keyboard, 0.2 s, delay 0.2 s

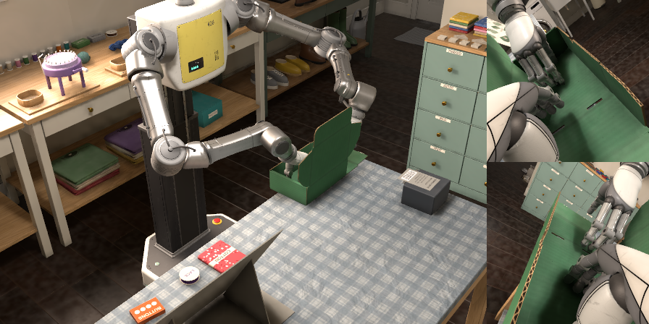R 153 1161 1639, 0 100 -1, 83 0 55, 76, tips 11 5 134, 26 100 135, 6 95 134, -11 97 131. L 312 1143 1771, 4 100 4, 68 -6 73, 104, tips 7 23 126, 25 -126 127, 7 -126 127, -11 -127 123. Base. Camera 2059, -2 55 84, 100 4 0

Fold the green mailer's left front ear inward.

R> x16 thumb 0 8 0 index 0 0 1 middle 1 -11 -2 L> a6 r30 w39
